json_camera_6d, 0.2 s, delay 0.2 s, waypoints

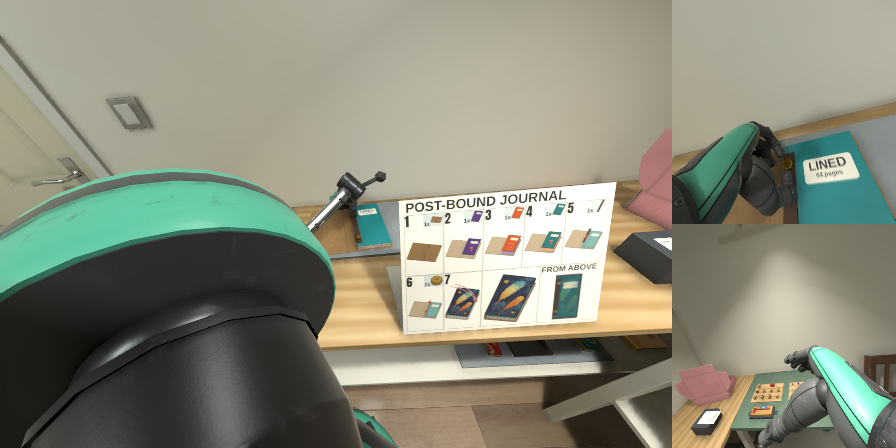R 508 117 -253, 39 -5 92, 92 -8 -39, 96, tips 15 -12 123, 21 106 124, 4 106 125, -13 107 122, -28 104 102. L 52 -45 818, 20 65 73, 39 63 -67, 10, tips 18 -29 107, 18 -65 108, 6 -43 74, -10 -40 66, -21 -39 59. Base. Head 58 38. Camera 533, -8 -75 -65
{"right": {"position": [0.508, 0.117, -0.253], "rotation": [-0.092, -0.996, -0.011, 0.917, -0.081, -0.390], "gripper": 0.096, "thumb": [0.015, -0.012, 0.123], "index": [0.021, 0.106, 0.124], "middle": [0.004, 0.106, 0.125], "ring": [-0.013, 0.107, 0.122], "little": [-0.028, 0.104, 0.102]}, "left": {"position": [0.052, -0.045, 0.818], "rotation": [0.898, -0.420, 0.134, 0.395, 0.630, -0.668], "gripper": 0.010, "thumb": [0.018, -0.029, 0.107], "index": [0.018, -0.065, 0.108], "middle": [0.006, -0.043, 0.074], "ring": [-0.010, -0.040, 0.066], "little": [-0.021, -0.039, 0.059]}, "base": [0.000, 0.000, 0.000], "head": [1.011, 0.663]}

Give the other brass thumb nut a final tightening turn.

{"right": {"position": [0.509, 0.116, -0.253], "rotation": [-0.091, -0.996, -0.011, 0.916, -0.080, -0.393], "gripper": 0.096, "thumb": [0.015, -0.012, 0.123], "index": [0.021, 0.106, 0.124], "middle": [0.004, 0.106, 0.125], "ring": [-0.013, 0.107, 0.122], "little": [-0.028, 0.104, 0.102]}, "left": {"position": [0.055, -0.042, 0.818], "rotation": [0.655, -0.629, 0.419, 0.745, 0.443, -0.499], "gripper": 0.011, "thumb": [0.017, -0.028, 0.106], "index": [0.018, -0.065, 0.108], "middle": [0.006, -0.044, 0.074], "ring": [-0.010, -0.040, 0.065], "little": [-0.021, -0.039, 0.059]}, "base": [-0.001, 0.000, 0.000], "head": [1.009, 0.662]}
